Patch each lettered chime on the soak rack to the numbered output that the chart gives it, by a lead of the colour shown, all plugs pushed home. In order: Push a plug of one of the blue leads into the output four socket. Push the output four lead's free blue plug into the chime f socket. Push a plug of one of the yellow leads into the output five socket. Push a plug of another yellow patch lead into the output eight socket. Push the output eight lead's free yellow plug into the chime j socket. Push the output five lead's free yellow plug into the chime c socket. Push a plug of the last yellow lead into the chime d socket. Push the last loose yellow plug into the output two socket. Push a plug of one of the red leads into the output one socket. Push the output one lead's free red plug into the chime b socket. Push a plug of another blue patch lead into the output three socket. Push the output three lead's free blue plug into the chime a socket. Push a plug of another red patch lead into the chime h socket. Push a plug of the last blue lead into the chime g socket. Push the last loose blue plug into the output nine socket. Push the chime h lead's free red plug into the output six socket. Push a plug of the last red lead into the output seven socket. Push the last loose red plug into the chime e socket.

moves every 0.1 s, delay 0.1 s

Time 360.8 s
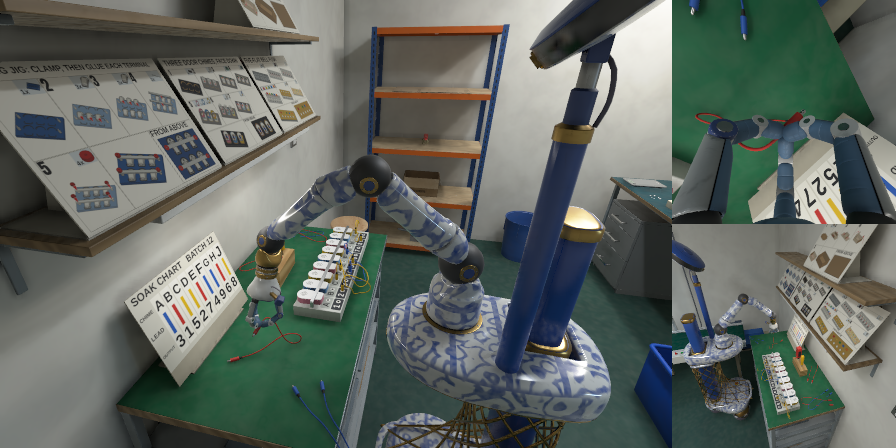C526 R449669445487597480401485492001t500492633i506504629m492507633e522561438

R531481530522499491500
R532486532522499491500
R532490532522499491500
R533493533522499491500
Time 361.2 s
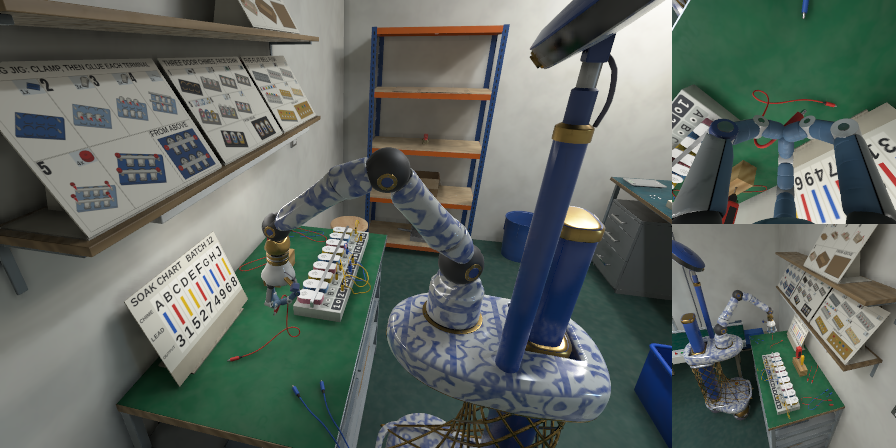C526 R462662458498600509401499488001t500492633i506504629m493507633e529556429

R534497533521499491500
R534500534521499491500
R534503534522499490500
R534506534522499490500e496514471
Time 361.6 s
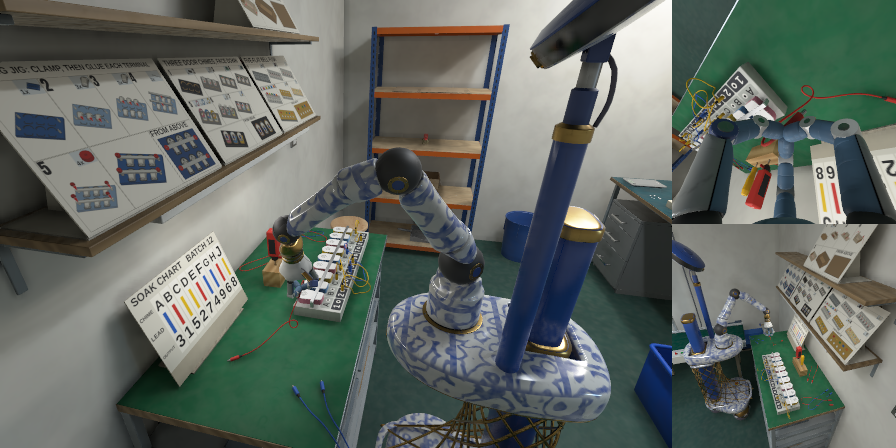C526 R476661472509592537402514489001t500492633i506504629m493507633e531557422

R534508533522499491500e492520468
R533512532521499491500
R532517532521499491500
R531524531521499491500
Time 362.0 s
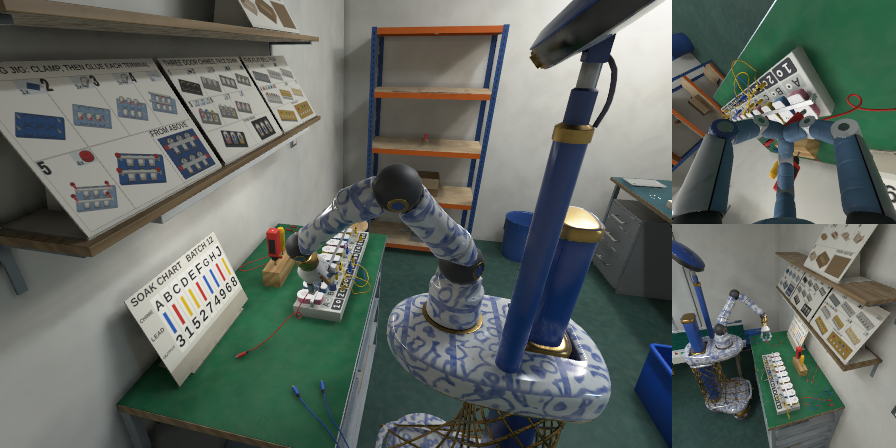C526 R492666488520574564405531495001t500492633i506504629m493507633e527566410

R528530528519499491500
R523535523514499494500
R517538517509500496500
R511532510
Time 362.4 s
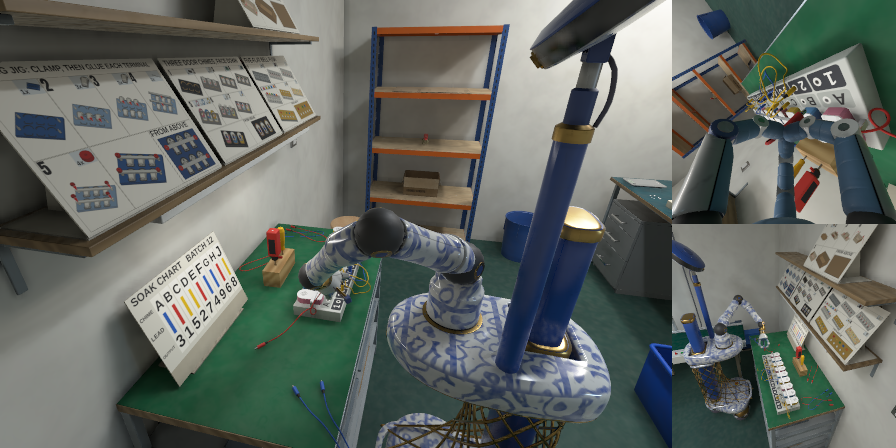C526 R501677498525558577408539501001t500492633i506504629m493507633e517587400

R505524504
R502514502
R501507500t500507496i497498499m508492493
Rt500506496i498499499m507493494
